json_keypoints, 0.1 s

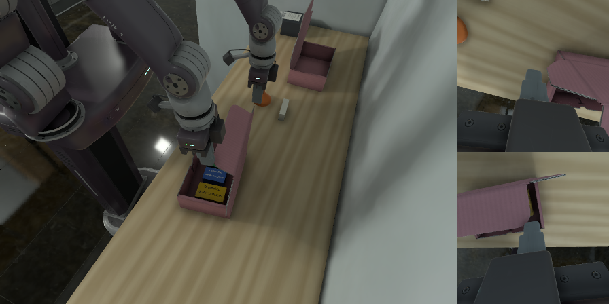R 415 -182 263, 9 1 -100, 1 -100 -1, 0. L 473 115 195, 1 0 -100, 1 -100 0, 0. Base. Camera 540 -480 714, -15 58 -80, 97 26 0
{"right": {"points": [404.8, -183.8, 382.4, 415.3, -172.1, 263.0, 415.6, -192.1, 262.8]}, "left": {"points": [472.3, 116.0, 314.7, 473.5, 105.5, 194.7, 473.3, 125.5, 194.6]}, "base": [0.0, 0.0, 0.000]}

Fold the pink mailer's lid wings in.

{"right": {"points": [423.8, -228.6, 374.5, 426.3, -218.4, 254.5, 426.6, -238.6, 254.5]}, "left": {"points": [472.4, 115.7, 314.5, 473.6, 105.1, 194.6, 473.4, 125.6, 194.5]}, "base": [0.1, 0.0, 0.000]}
